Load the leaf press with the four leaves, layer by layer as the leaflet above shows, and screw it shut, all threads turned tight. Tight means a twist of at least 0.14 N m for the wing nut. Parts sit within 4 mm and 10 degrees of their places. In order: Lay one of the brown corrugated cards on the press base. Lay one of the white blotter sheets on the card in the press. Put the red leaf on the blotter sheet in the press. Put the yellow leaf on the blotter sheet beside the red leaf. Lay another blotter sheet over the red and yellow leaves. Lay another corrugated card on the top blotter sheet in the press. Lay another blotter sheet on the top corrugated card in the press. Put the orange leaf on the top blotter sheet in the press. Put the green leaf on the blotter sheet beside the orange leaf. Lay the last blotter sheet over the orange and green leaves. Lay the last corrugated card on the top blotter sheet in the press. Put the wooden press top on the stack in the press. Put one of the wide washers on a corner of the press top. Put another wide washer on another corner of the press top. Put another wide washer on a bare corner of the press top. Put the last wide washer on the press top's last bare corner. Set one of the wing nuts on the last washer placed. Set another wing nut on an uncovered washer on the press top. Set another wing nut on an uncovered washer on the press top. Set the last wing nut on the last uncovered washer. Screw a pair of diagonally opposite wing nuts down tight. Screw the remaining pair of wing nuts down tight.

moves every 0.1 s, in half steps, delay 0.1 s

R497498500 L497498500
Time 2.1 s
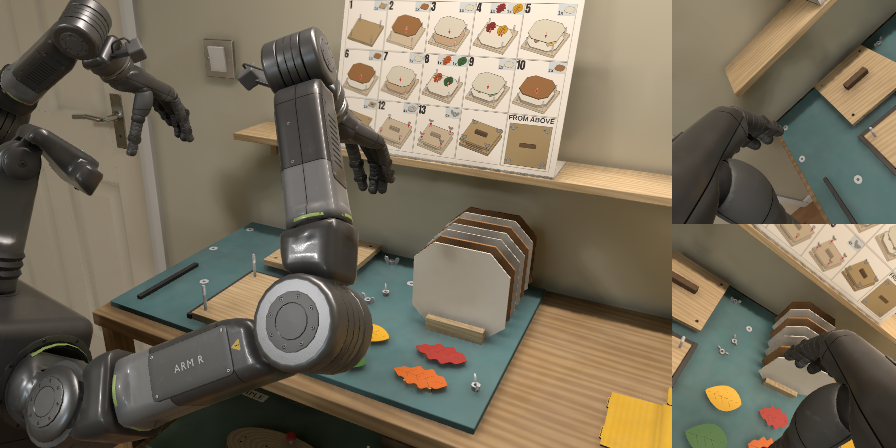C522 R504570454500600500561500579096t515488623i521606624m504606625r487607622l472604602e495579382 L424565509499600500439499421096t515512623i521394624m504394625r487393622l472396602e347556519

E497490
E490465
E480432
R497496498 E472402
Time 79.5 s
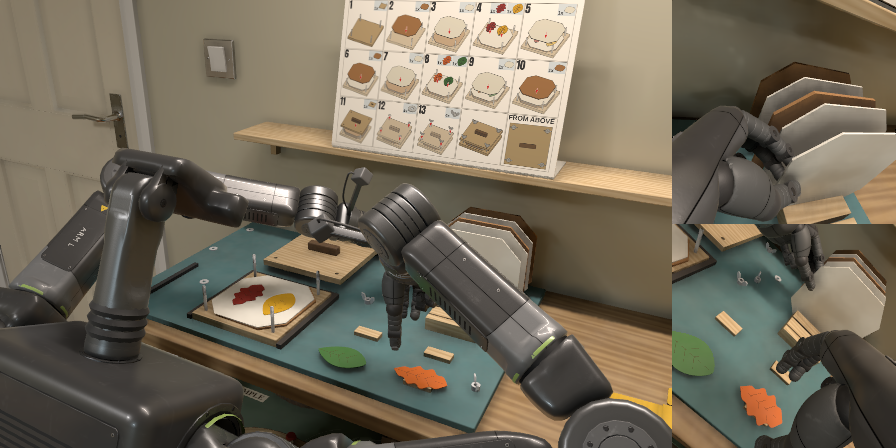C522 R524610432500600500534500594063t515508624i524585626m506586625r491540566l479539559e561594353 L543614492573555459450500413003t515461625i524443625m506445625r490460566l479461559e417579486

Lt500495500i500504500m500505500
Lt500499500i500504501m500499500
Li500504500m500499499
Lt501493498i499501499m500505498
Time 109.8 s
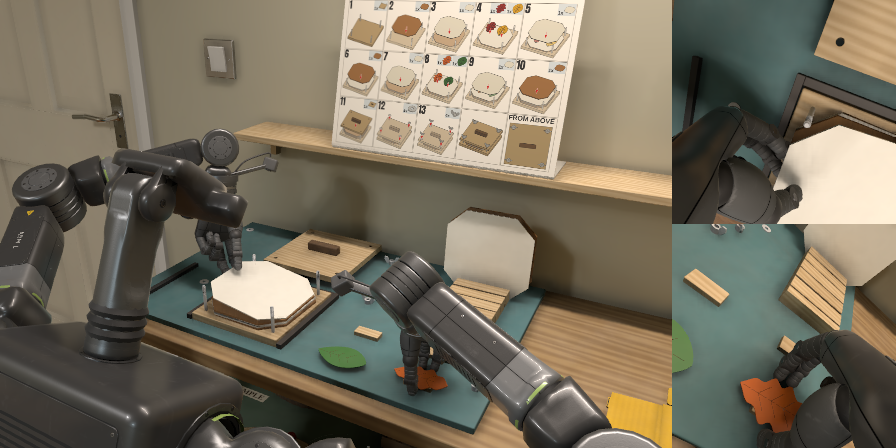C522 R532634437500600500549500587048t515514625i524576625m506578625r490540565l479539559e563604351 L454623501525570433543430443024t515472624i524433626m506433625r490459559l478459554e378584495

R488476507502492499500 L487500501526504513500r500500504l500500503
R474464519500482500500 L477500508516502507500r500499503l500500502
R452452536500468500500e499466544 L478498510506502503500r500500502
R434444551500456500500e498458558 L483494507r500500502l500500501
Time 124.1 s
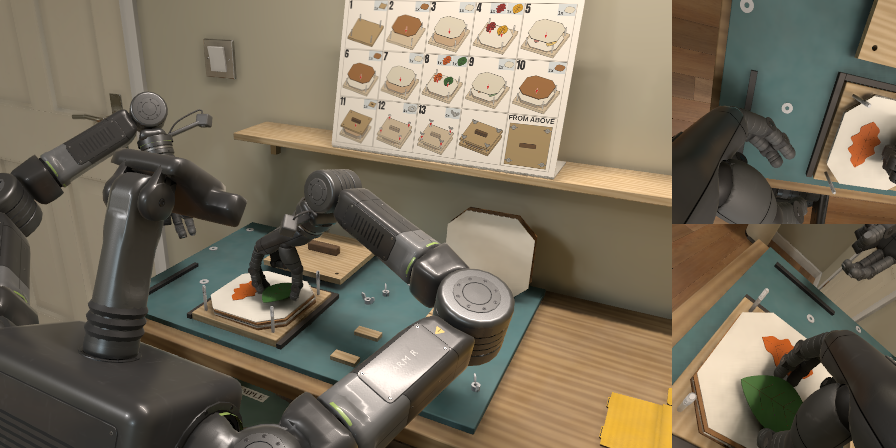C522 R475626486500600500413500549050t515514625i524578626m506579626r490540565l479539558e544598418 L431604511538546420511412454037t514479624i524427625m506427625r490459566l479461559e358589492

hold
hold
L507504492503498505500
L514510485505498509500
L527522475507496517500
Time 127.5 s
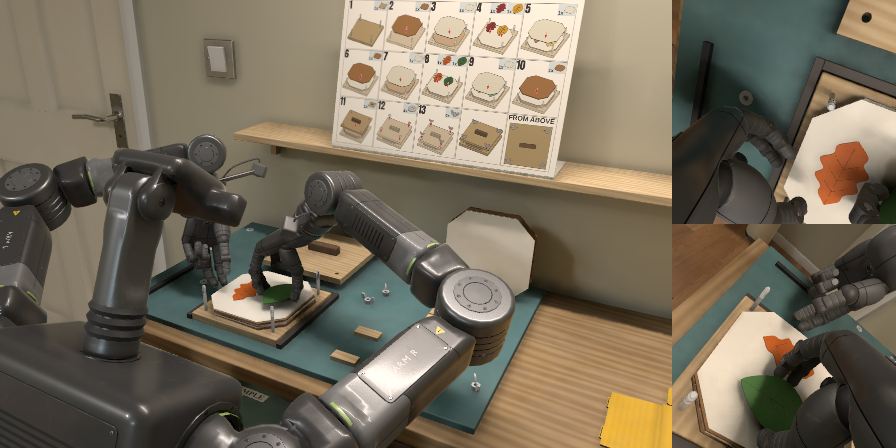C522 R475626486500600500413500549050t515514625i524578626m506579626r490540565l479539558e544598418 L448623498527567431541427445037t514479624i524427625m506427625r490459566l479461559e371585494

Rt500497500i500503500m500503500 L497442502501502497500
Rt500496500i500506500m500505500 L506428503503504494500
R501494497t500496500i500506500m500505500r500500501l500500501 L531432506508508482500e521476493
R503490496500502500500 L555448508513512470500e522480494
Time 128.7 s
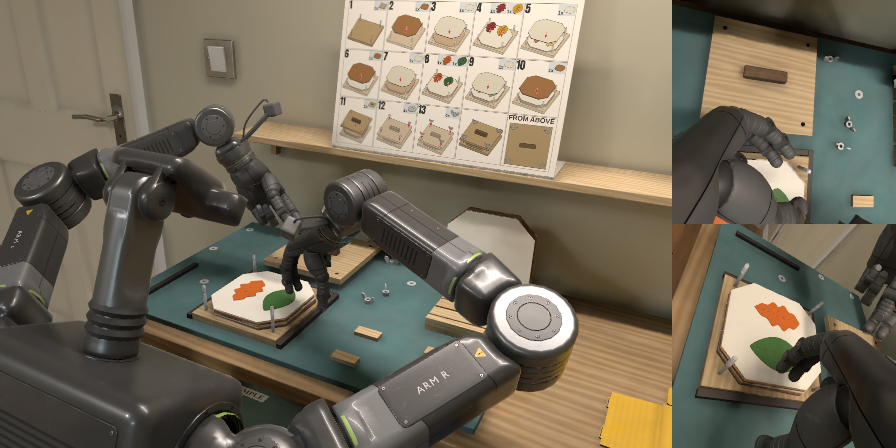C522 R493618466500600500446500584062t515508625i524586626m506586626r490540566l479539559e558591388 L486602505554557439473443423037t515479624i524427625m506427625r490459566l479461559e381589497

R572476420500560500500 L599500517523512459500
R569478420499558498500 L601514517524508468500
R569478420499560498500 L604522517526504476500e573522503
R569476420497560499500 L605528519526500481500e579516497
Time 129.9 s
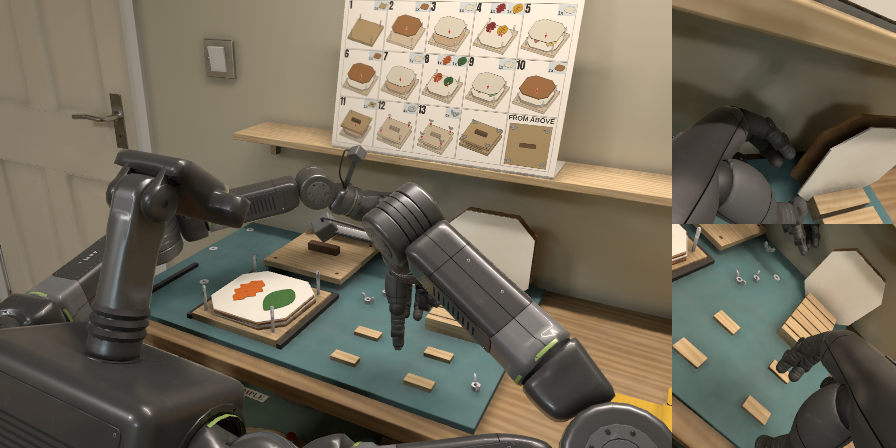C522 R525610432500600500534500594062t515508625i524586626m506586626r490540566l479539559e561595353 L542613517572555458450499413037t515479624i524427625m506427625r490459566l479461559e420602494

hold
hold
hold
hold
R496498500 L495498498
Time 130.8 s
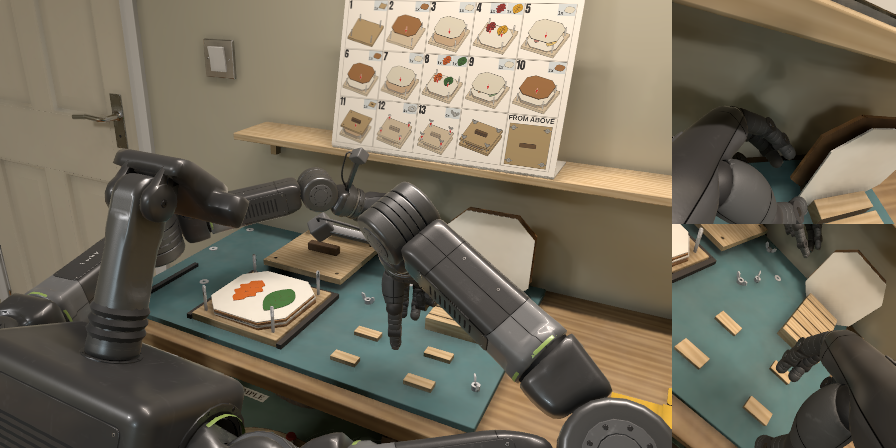C522 R524610432500600500534500594062t515508625i524586626m506586626r490540566l479539559e561595354 L542613517573555459451500413037t515479624i524427625m506427625r490459566l479461559e420602494

L497498499
L499498498t500496500i500504500m500504500
L504500495t500490500i500509500m500510500
L512502493t500489500i500511500m500511500
L520504491t501498500i499500500m500501500
L523506487t501492498i499503499m500503499r500500498l500500499
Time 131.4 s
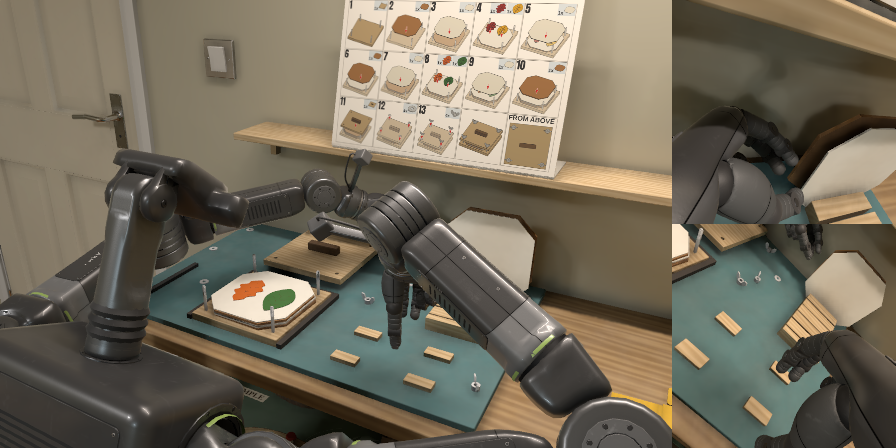C522 R524610432500600500534500594062t515508625i524586626m506586626r490540566l479539559e561595354 L545614516573555459451500413018t515470624i524436625m506437625r490459566l479461559e423602492

L521506488t500498500i500503500m500503500r500501500l501500500
L523504487i500503501r500500501l500500501
L523502487t500502501m500499501r500500501l500500501
L522502486t501494499i499502499m500503499r500500499l500500499
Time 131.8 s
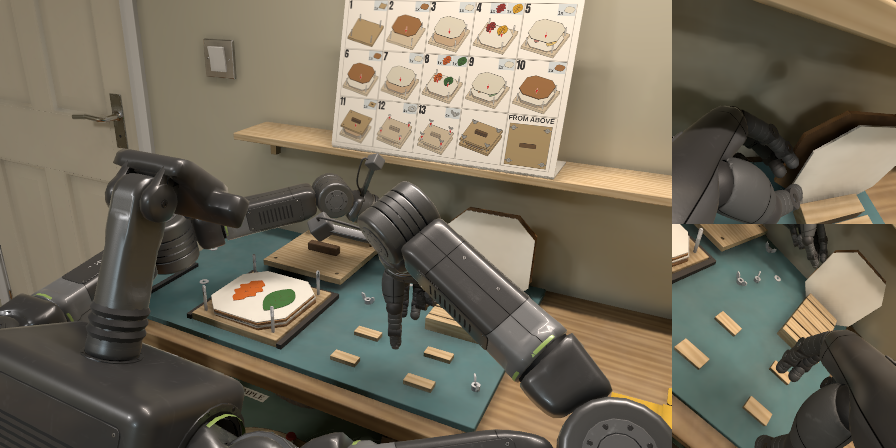C522 R524610432500600500534500594062t515508625i524586626m506586626r490540566l479539559e561595354 L551616514573555459451500413014t515468624i524438626m506439625r490460566l479461560e428603489

L518502487t500500501i500502499m500501500r500500499l501500500
L511500491t500498499i500503499m500502499l501500500
Lt500493498i500505499m500504499r500499498l500499498
Lt500501500i500499501m500499501r500500501l499500500
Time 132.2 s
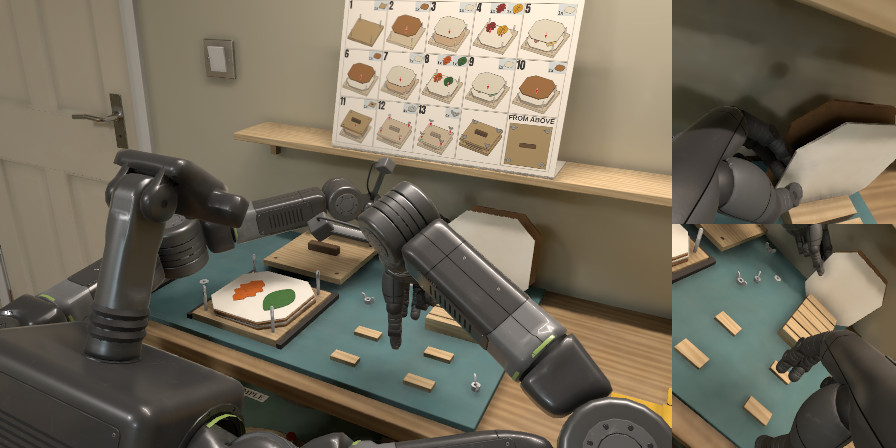C522 R524610432500600500534500594062t515508625i524586626m506586626r490540566l479539559e561594354 L554616512573555459451500413006t515463623i523442624m506442624r490460565l479461559e431604488

Ll500500501
hold
Lt500497501i500504500m500504500
Li500505500m500505500
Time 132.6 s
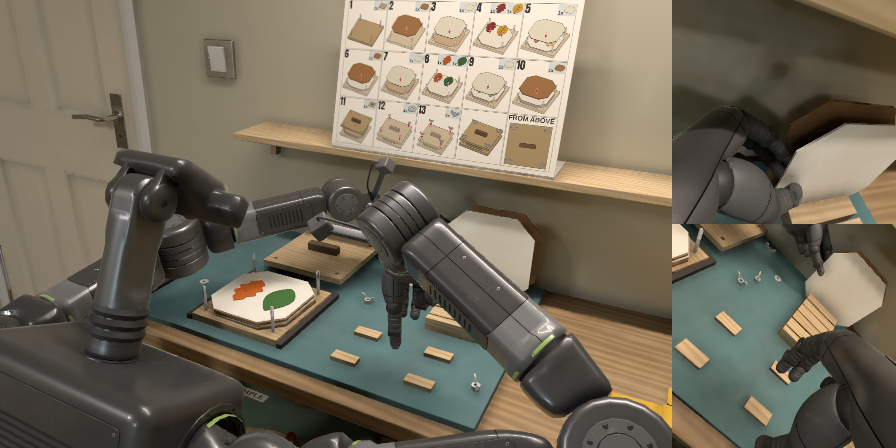C522 R524610432500600500534500594062t515508625i524586626m506586626r490540566l479539559e561594354 L554616512573555459451500413009t515465624i523441626m506441625r490460566l479461560e431604488

Lt500495500i500506500m500505500
Lt500495500i500506500m500505500
L495494498t500495500i500505500m500504500
L489490501t500494498i499503499m500502499r500500499e497494499
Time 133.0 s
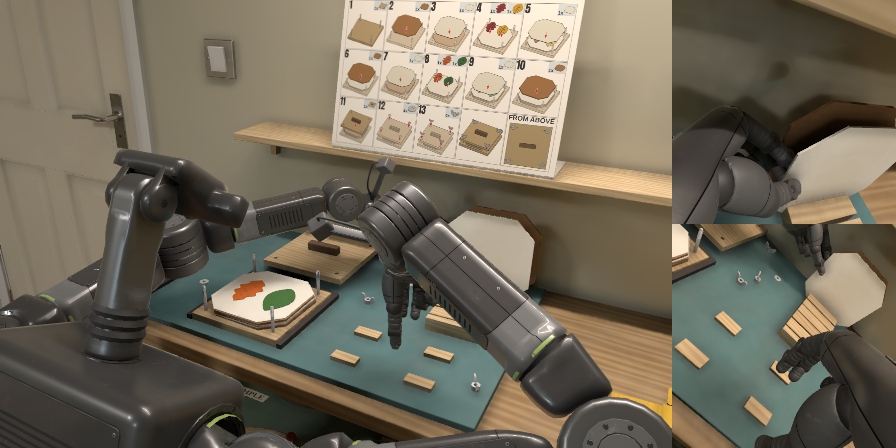C522 R524610432500600500534500594062t515508625i524586626m506586626r490540566l479539559e561594354 L554616512573555459451500413000t515461625i524447626m506447626r490460566l479461560e431604488

L479482507t501486494i498505497m499505496r500500497l500500497e487490505
L464474518t502480490i498508495m499508494e476490514
L448474527t502481492i498509496r500500497l501500497e460496523
L431476537i498510496m500509496r500500497l501499498e443498530
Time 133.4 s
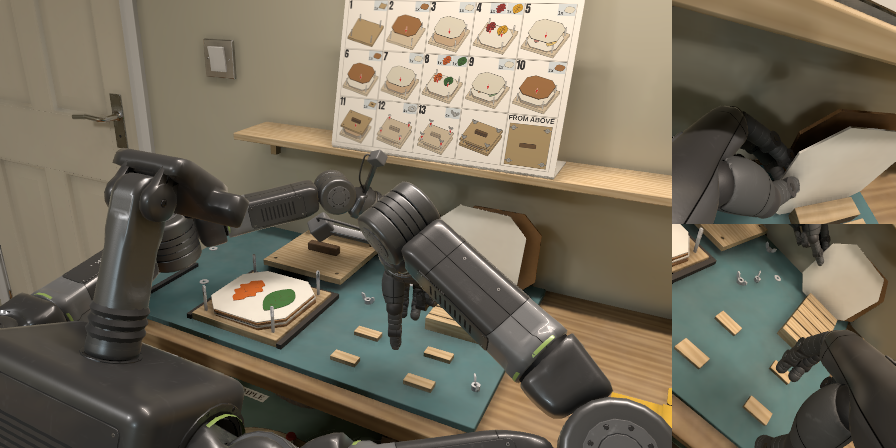C522 R524610432500600500534500594062t515508625i524586626m506586626r490540566l479539559e561595354 L547612516573555459451500413000t515459624i523447625m506447624r490460563l479461557e425601491

L416482543r500500497l501499498e432502534
L409490547497502499500r500500497l500500498e428508531
L405494551495502503500r500500497l500500498
L402490550490500506500
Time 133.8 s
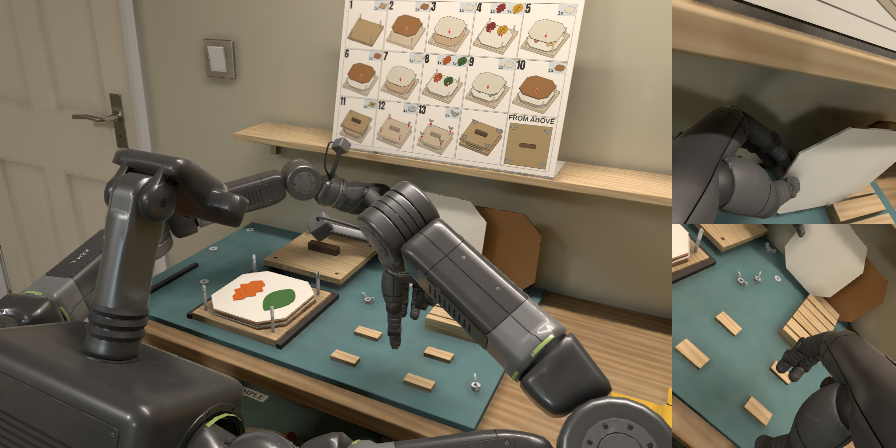C522 R524609432500600500534500594062t515508625i524586626m506586626r490540566l479539559e561594353 L529610526572555458451498413000t515459624i523447625m507448625r490460559l479460554e410602497

L403484539483500510500r500499498l500499498
L407478518475500516500
L411470493467500523500
L419462465461500529500r499499499l500499499e469456494
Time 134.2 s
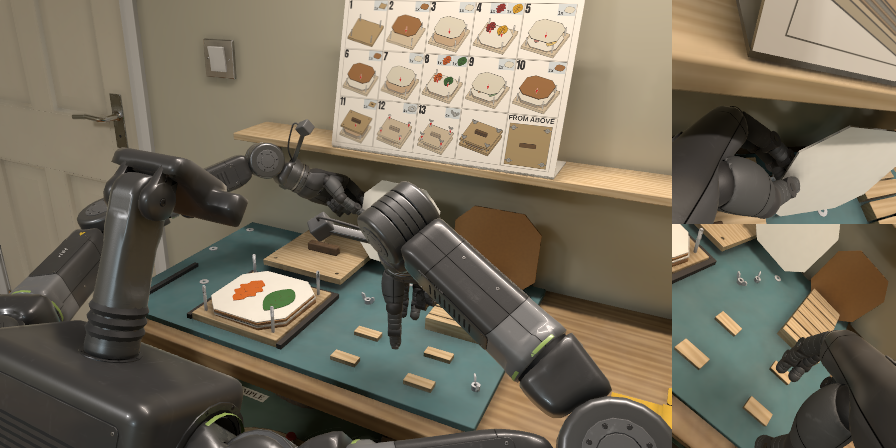C522 R524610432500600500534500594062t515508625i524586626m506586626r490540566l479539559e561594353 L510606530567554449453478415000t515459624i523447625m508448625r491459558l479459552e398600500

L421460450456498532500
L422458443453498535500
L425464444452498536500r500499499
L425466448453498535500
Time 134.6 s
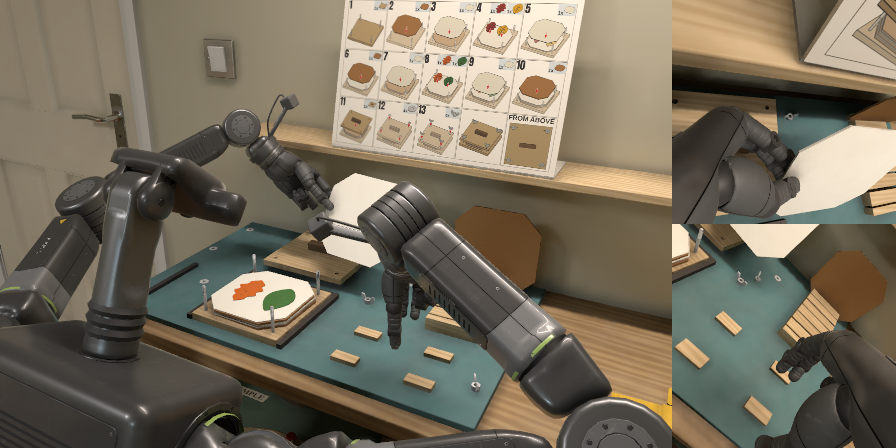C522 R524610432500600500534500594062t515508625i524586626m506586626r490540566l479539559e561594353 L494598519555549433464442427000t516459624i523447625m508448625r490458557l478458551e393591498

L426480454455496534500
L426494459458494535500e484484495
L429508467461494533500
L430516473464494534500
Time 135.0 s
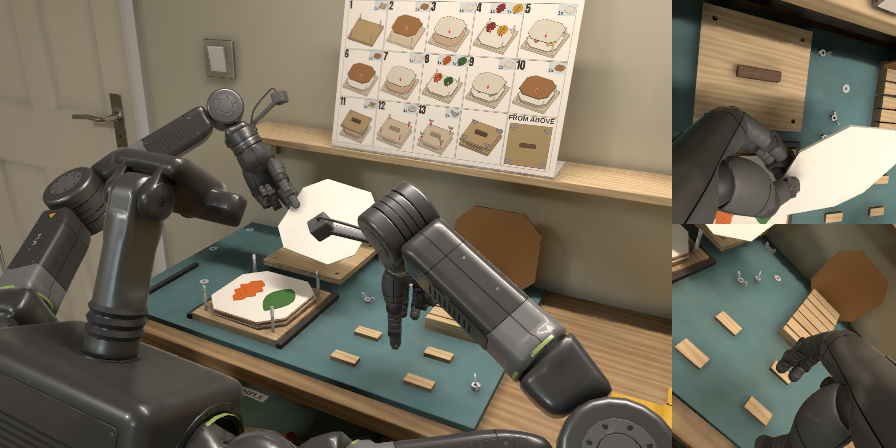C522 R524610432500600500534500594062t515508625i524586626m506586626r490540566l479539559e561595353 L478596510548540422483416448000t516459624i523447625m508448625r490458556l478458551e388588497

L430522473464494534500
L429524476464492534500
L429524476464492534500
L434522477467492530500
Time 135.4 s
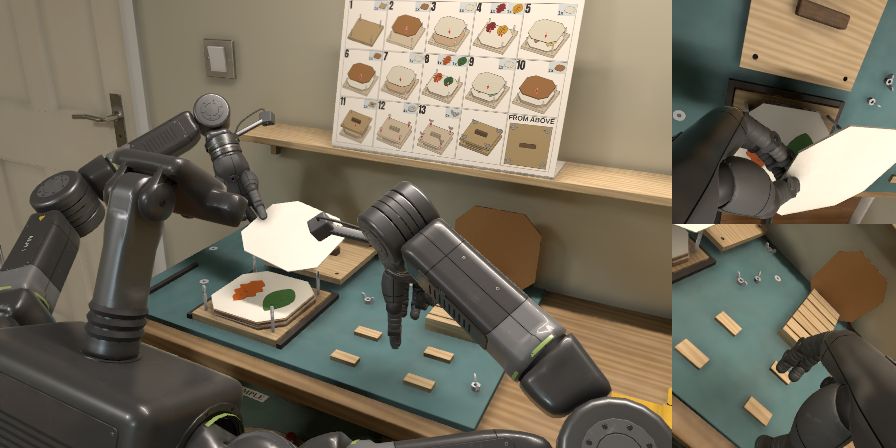C522 R524610432500600500534500594062t515508625i524586626m506586626r490540566l479539559e561594353 L463600505544529415507405471000t516459624i523447625m508448625r490458556l478458551e382591498

L444520479472494527500
L459514484480496521500e485508502
L476508490488498511500e490500499
hold
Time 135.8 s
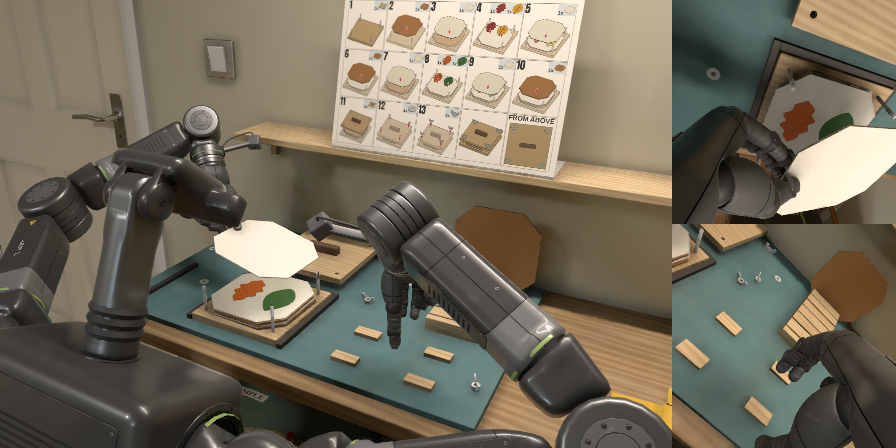C522 R524610432500600500534500594062t515508625i524586626m506586626r490540566l479539559e561595354 L455603502544522413522403486000t516459624i523447625m508448625r490458556l478458551e377593498

L498498497498500501500
hold
hold
hold
hold
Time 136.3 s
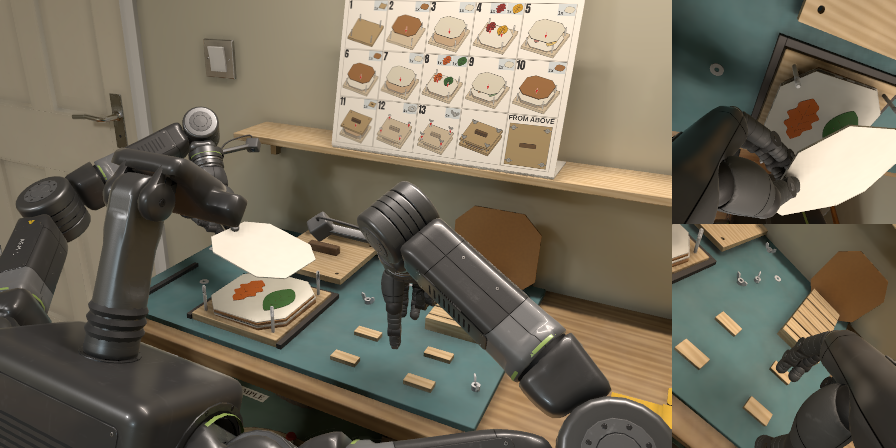C522 R524610432500600500534500594062t515508625i524586626m506586626r490540566l479539559e561594353 L455603501544522413522403487000t516459624i523447625m508448625r490458556l478458551e377593498

hold
L499500498
Lt503481492r500499499
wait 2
L494510497503500498500
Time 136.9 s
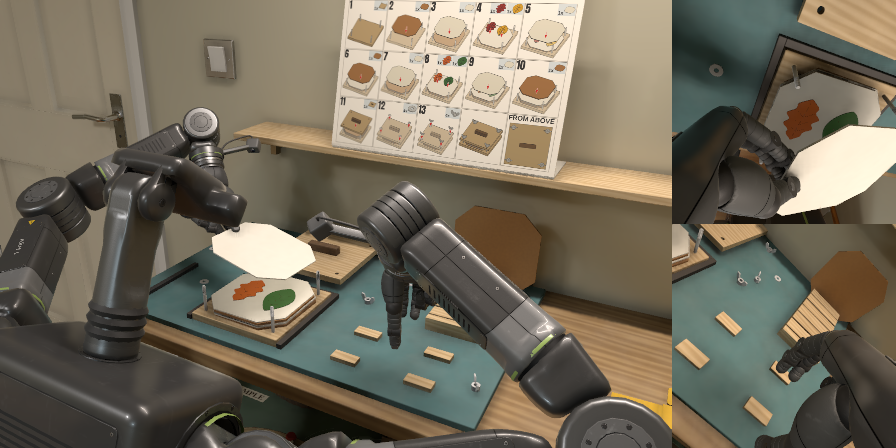C522 R524610432500600500534500594062t515508625i524586626m506586626r490540566l479539559e561594353 L455604501544522413522403487000t516459624i523447625m508448625r490457556l478458551e377593498

L490524494508498498500
L487540493508498498500
L490552494505498497500
L494554497
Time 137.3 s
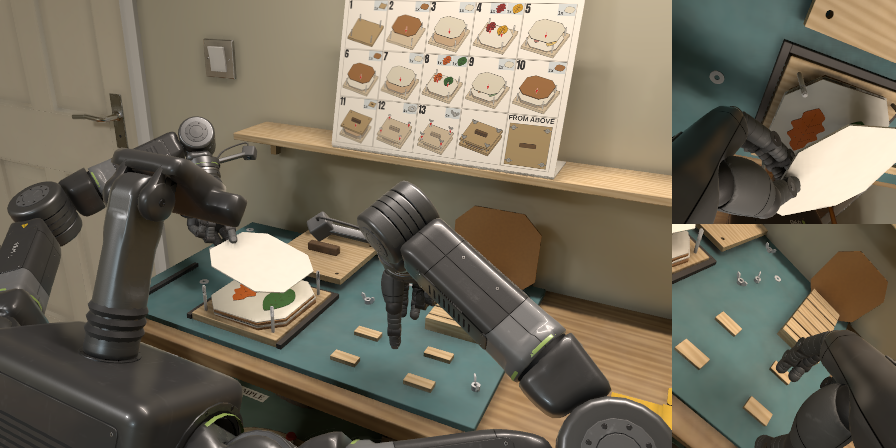C522 R524609432500600500534500594062t515508625i524586626m506586626r490540566l479539559e561594353 L453612500545525414521404483000t516459624i523447625m508448625r490457556l478458551e371597498

L497546499
L497530499
L499518498
hold
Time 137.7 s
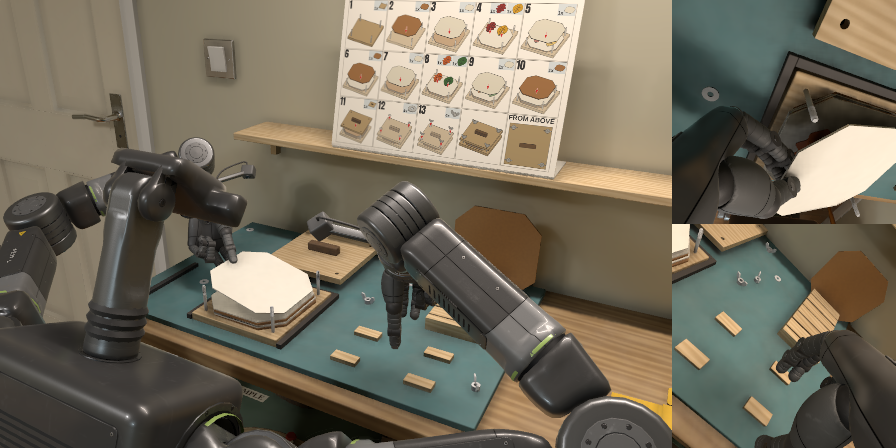C522 R524610432500600500534500594062t515508625i524586626m506586626r490540566l479539559e561595353 L453620501545525414521404483000t516459624i523447625m508448625r490457556l478458551e369601499

L499502498
hold
hold
hold
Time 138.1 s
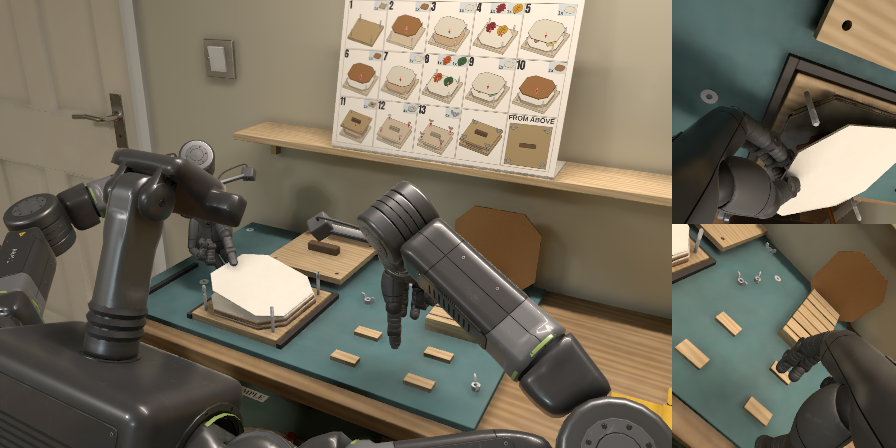C522 R524609432500600500534500594062t515508625i524586626m506586626r490540566l479539559e561594353 L453620501545525414521404483000t516459624i523447625m508448625r490457556l478458551e369601499

L499496498510500506500t501490497i499505499m499505498
L500496496522502511500t500499500i500501500m500501500
L502496492529504516500t500501500i500499500m500499500
L503498489533504518500t500501499i500498499m500498499e517458493
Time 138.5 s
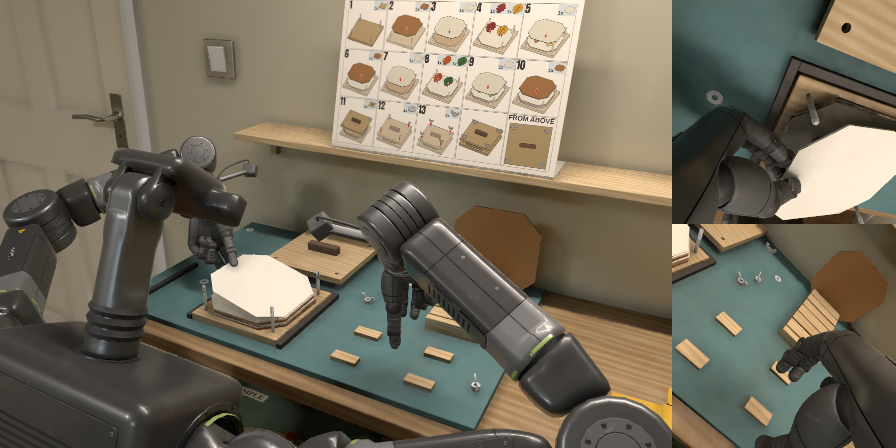C522 R524609432500600500534500594062t515508625i524586626m506586626r490540566l479539559e561594353 L453620500542539418527408470000t516461624i524446626m508447625r490457556l478458551e370597498

L504498491534504520500t500502499i500498499m500498499e518460492
L501498493537504521500t500503500i500497500m500498500
L501500493537504521500t500509500i500492500m500491500r500501504l500502502
L499498494536504519500t499514500i500487500m499486500l501502503
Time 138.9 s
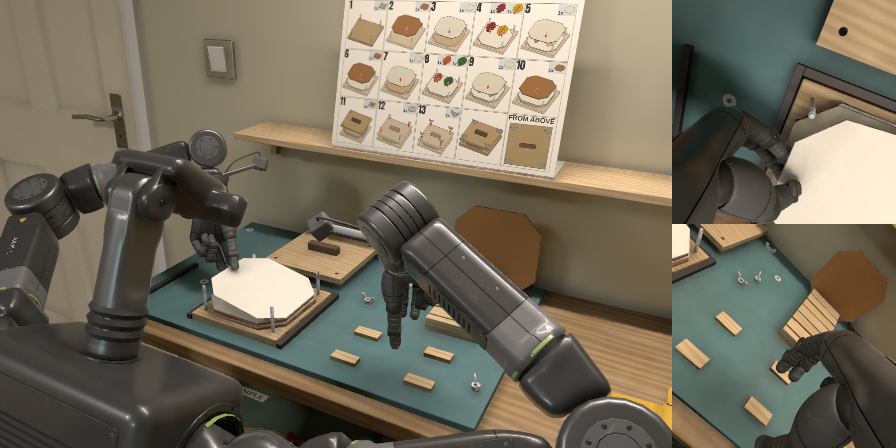C522 R524610432500600500534500594062t515508625i524586626m506586626r490540566l479539559e561595354 L453622499532564430538424447008t516465624i524442625m508442625r490457557l478459552e373589497

L499500494534504520500t499514500i500486500m499486500r500502507l501502506
L495500496533504518500
L487500501524502514500r500499503l500500503e507468487
L477498508514500508500r500500502l500500502e491468484
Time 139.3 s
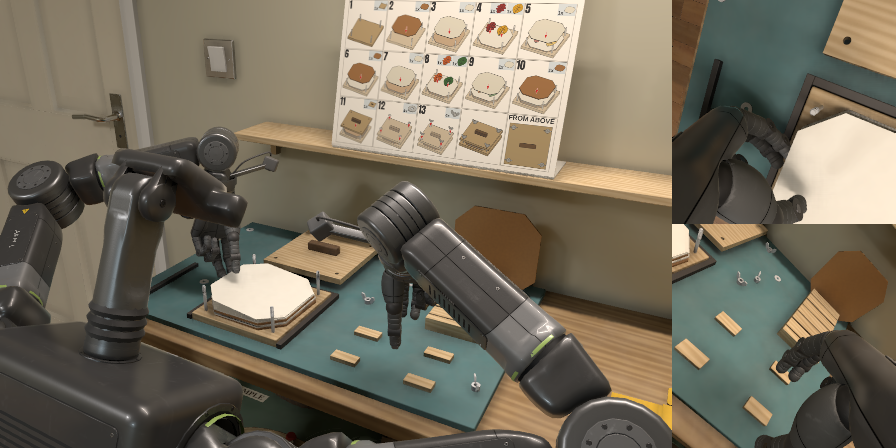C522 R524610432500600500534500594062t515508625i524586626m506586626r490540566l479539559e561595354 L452623499521581446545443432035t515478624i524428625m507428625r490459563l479461557e376583494

L478496510506500503500r500500502l500500502
L483492507
L487476505r500501501
L487456505r500501501
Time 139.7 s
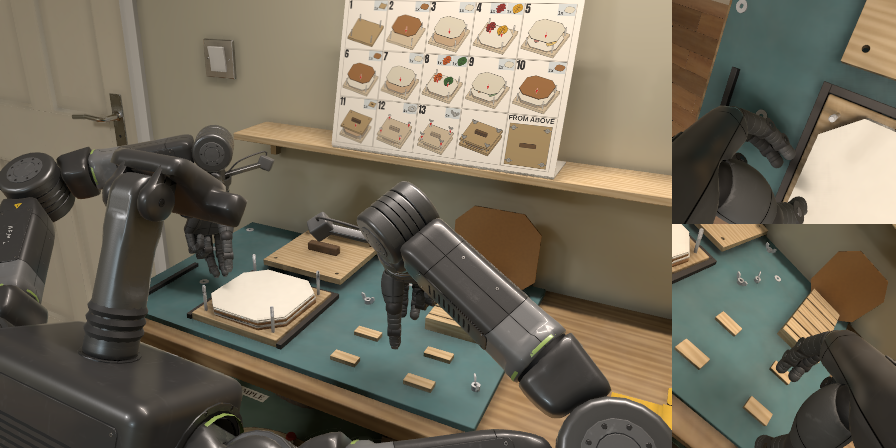C522 R524610432500600500534500594062t515508625i524586626m506586626r490540566l479539559e561595353 L448621502520583448546445430036t515479624i524428625m507428625r490459565l479461559e374580493

L497436504503502496500
L513428502501506490500
L538438506503512477500
L561458511505516465500e516496500
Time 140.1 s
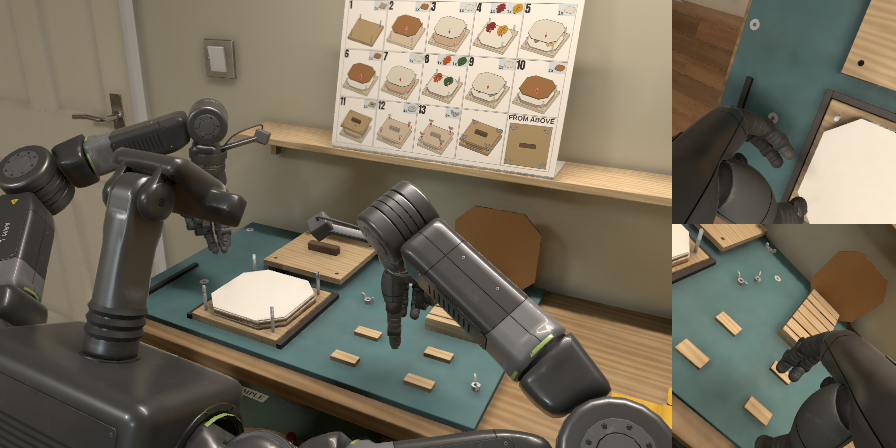C522 R524609432500600500534500594062t515508625i524586626m506586626r490540566l479539559e561594353 L451608503524582448538443427036t515479624i524428625m507428625r490460566l479461559e376577491

L581474514507522455500e513510507
L591482515507524448500e515532519
L595486518508526445500e514540522
L596488519510526444500e517544522
